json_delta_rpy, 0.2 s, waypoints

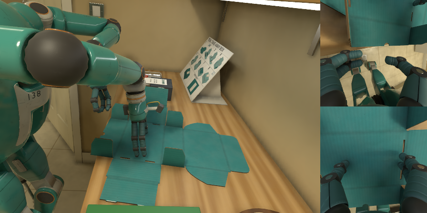R 490 -38 23, 22 -6 -97, -3 -100 6, 116, tips 0 -67 146, 12 66 147, -12 66 147. L 323 70 49, 24 -39 -89, -9 -92 38, 46, tips 0 32 129, 12 -31 130, -12 -31 130. Base. Camera 516 -632 466, 2 89 -46, 99 3 11

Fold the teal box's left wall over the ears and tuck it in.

{"right": {"position": {"x": -1.5, "y": -1.4, "z": -13.5}, "rotation": {"roll": -0.6, "pitch": 0.4, "yaw": -0.1}, "thumb": {"thumb_x": 0.0, "thumb_y": 0.0, "thumb_z": 0.2}, "index": {"index_x": 0.0, "index_y": 0.2, "index_z": 0.0}, "middle": {"middle_x": 0.0, "middle_y": 0.0, "middle_z": 0.1}}, "left": {"position": {"x": 0.1, "y": 1.0, "z": -13.7}, "thumb": {"thumb_x": 0.0, "thumb_y": -0.1, "thumb_z": 0.0}, "index": {"index_x": 0.0, "index_y": 0.1, "index_z": -0.1}, "middle": {"middle_x": 0.0, "middle_y": 0.2, "middle_z": 0.7}}, "base": {"forward": 0.0, "left": 0.1, "turn_left": 0.0}}
